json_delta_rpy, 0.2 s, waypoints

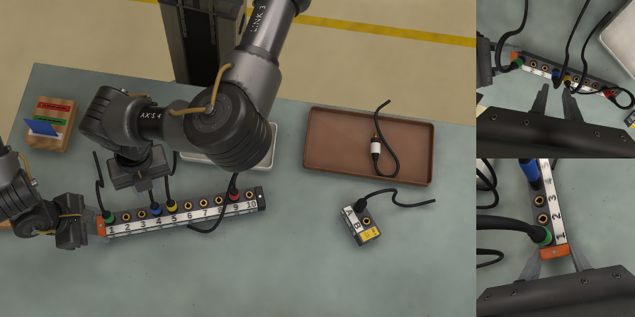R 538 -34 22, -23 44 -87, 89 45 0, 50. L 461 71 150, 14 10 -98, -56 83 0, 27. Base. Camera 763 353 1274, -35 -10 -93, -28 96 0

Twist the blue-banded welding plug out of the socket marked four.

{"right": {"position": {"x": 0.2, "y": 0.2, "z": -0.2}, "rotation": {"roll": -0.2, "pitch": 0.1, "yaw": -0.3}, "grip": 0.36}, "left": {"position": {"x": 3.5, "y": 1.9, "z": -25.1}, "rotation": {"roll": 0.0, "pitch": -0.1, "yaw": 0.6}}, "base": {"forward": -0.1, "left": 0.0, "turn_left": 0.0}}
